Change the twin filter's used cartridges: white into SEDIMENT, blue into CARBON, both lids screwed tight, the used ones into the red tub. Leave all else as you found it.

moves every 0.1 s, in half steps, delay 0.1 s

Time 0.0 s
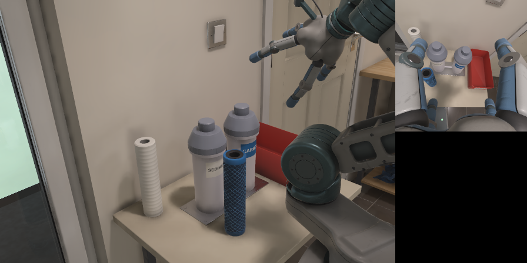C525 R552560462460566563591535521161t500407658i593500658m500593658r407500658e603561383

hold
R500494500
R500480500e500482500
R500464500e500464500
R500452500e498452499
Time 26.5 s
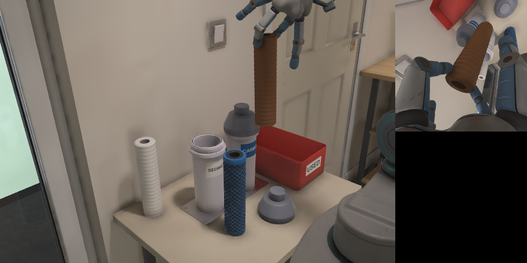C525 R547549491462585538428499430052t500466656i599500656m500536656r402500655e603514408

R557538584501524498500
R543542592501524498500
R530544598503524499500
R519546600504524500500
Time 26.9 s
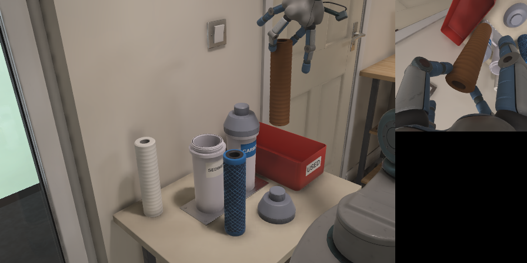C525 R559558510470585543418499443052t500466656i599500656m500536656r402500655e600514416

R510548599504524500500
R500552600504524500500e475518569
R492556594504524500500
R487560587506524502500
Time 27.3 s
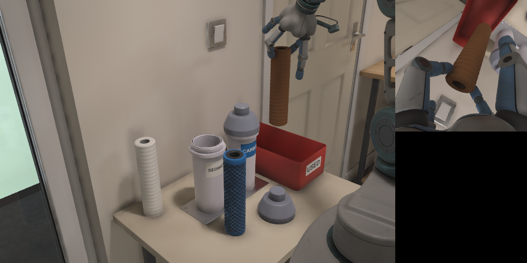C525 R561569531477584549409499458052t500466656i599500656m500536656r402500655e595518431

R484558568506520502500
R487552542504514500500
R494536517504508500500
hold
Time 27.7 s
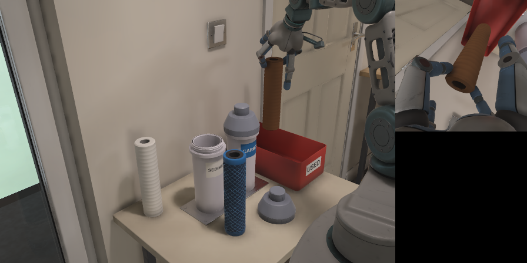C525 R560581543482583554405500470052t500466656i599500656m500536656r402500655e591521439

hold
hold
R498498499
hold
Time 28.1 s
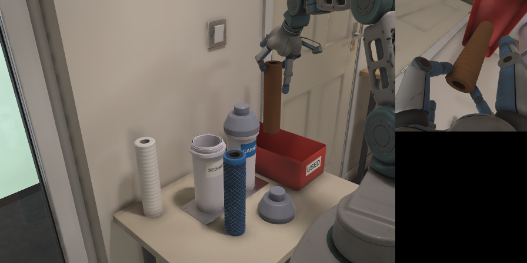C525 R559582543483582555405500470052t500466656i599500656m500536656r402500655e590521439

R497498498
hold
hold
hold
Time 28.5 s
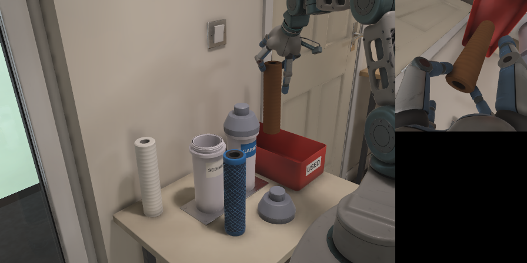C525 R559582543483582555405500470052t500466656i599500656m500536656r402500655e590521439

R500518500
R500540500
R500566500
R501582498
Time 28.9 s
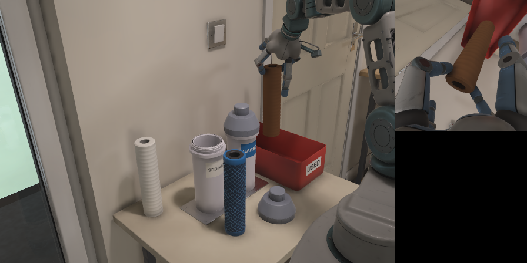C525 R559588543483582555405500470052t500466656i599500656m500536656r402500655e590521440

R501590498
R501590498502500501500
R499576497
R499558497i501500499m500462480r501500501
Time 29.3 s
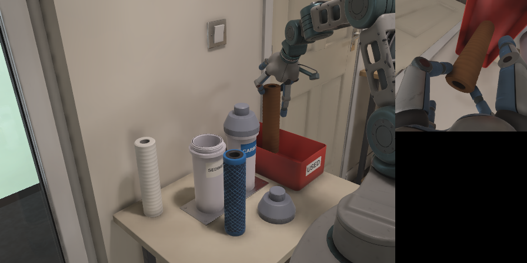C525 R559607543482582555405500470052t500466656i599500656m500536656r402500655e589525445

R499540497
R501530498
R500514500i498500501
R501504498
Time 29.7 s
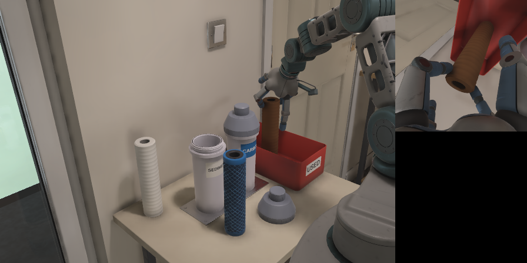C525 R559615543482581555405500470052t500466656i600500655m500536656r403500656e588526447

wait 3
R500502500t500512496m500479492
Rt500500501m500501500
Rt500498500m500502500
Rt500496500m500504500
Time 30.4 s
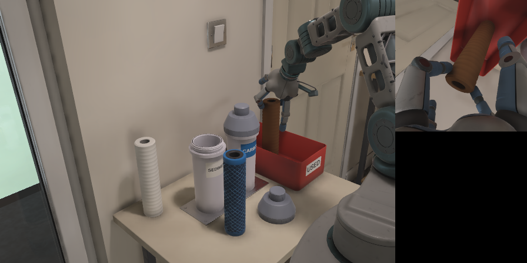C525 R559615543482581555405500470056t500464657i598500656m500538657r403500656e589526447

Rt500489500i508500496m500510500r492500496
Rt500487501i515500491m500511501r485500491
Rt500491501i518500488m500508501r485500491
Ri517500488r486500490
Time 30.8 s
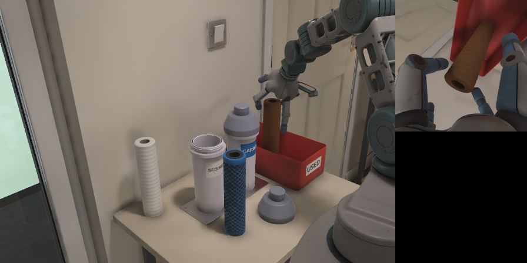C525 R559615543482581555405500470078t500451657i611500649m500548657r391500649e588526447

Ri512500491r488500491
Ri508500494r490500492
R502490494
R505470482i502500498r496500497e515490474
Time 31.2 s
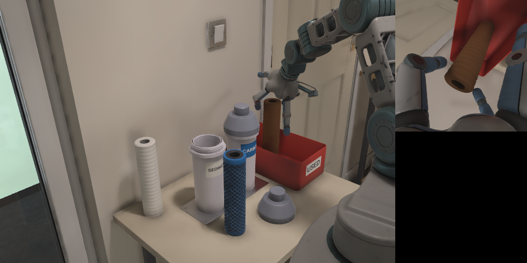C525 R559615543482581555405500470080t500450657i623500639m500549658r379500640e589526447

R510448466
R515430455
R515434455r499500499
R511446464
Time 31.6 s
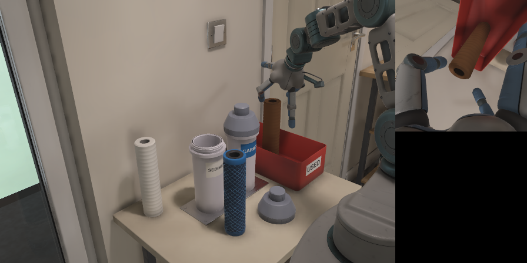C525 R561602535482581556405500470080t500450657i624500639m500549658r376500638e593521435

R508466477
hold
hold
R499500502
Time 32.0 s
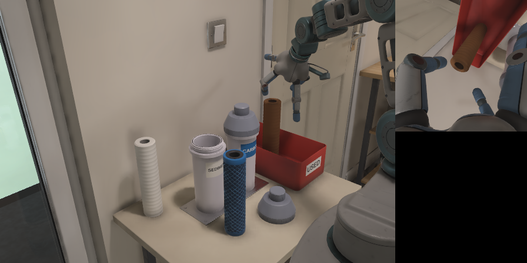C525 R562598532482581555405500470080t500450657i624500639m500549658r376500638e595519432

hold
hold
hold
R502500501
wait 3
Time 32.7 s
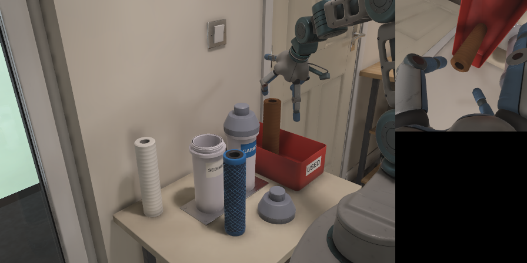C525 R563598532482581555405500470080t500450657i624500639m500549658r376500638e595519432

Rt500498501i499500501m500503501r502500502
Rt500487503i492500506m500513503r508500507
Rt500472503i481500513m500529503r519500514
Rt500464499i475500516m500537499r526500516
Ri478500513m500531497r523500513
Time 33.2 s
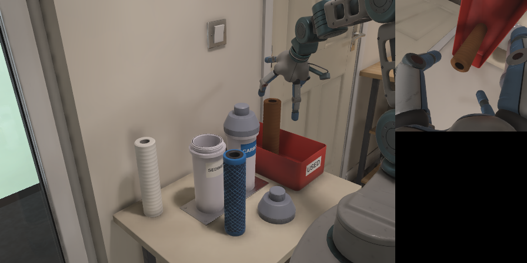C525 R563598532482581555405500470134t500423661i607500650m500575661r392500651e595519432

Rt500484497i486500507
Rm500508498
hold
Rr501500500
R490492494499498497500t500512500i488500500m500489500r512500500
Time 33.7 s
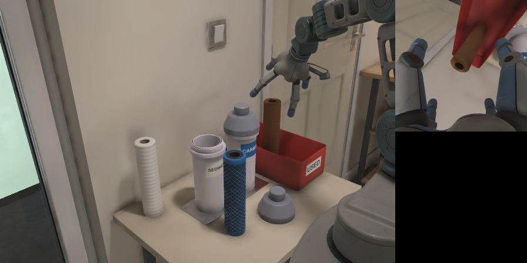C525 R563598532482581555405500470161t500407658i593500657m500593658r406500658e595519432

R473478483499494494500i488500500r512500500
R450464468497488491500t500510499i489500499m500489499r511500499
R431454456494482487500t500510499i489500499m500490499r510500499
R415458450491478485500t500511500i488500500m500489500r511500500
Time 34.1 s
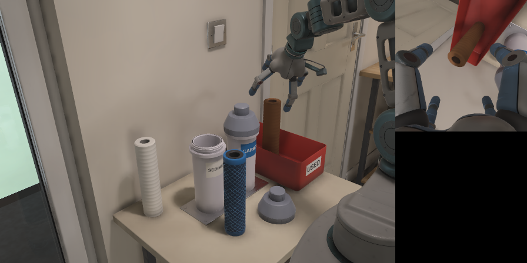C525 R556593527483583553407504464142t500420657i581500657m500580658r419500658e592517428

R406472447492478483500t500512500i487500500m500488500r512500500
R400488448492476483500t500512500i487500500m500488500r512500500
R397500450491474485500t500512500i488500500m500489500r512500500
R397512453491474485500t500512500i487500500m500489500r512500500
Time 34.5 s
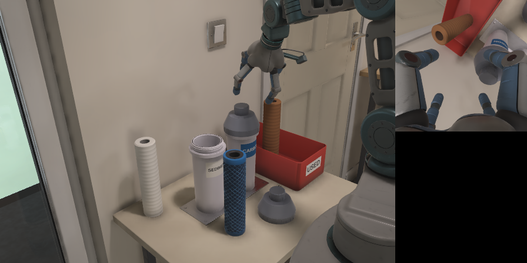C525 R536588516484588545415511449112t500435657i565500657m500566658r433500657e583516428

R398522456491474485500t500512500i488500500m500488500r512500500
R398526456491472485500t500511500i488500500m500488500r512500500
R399528457490472486500t500505500i495500500m500489500r510500500
R399528457490472486500t500504500i495500500m500495500r505500500e431520522
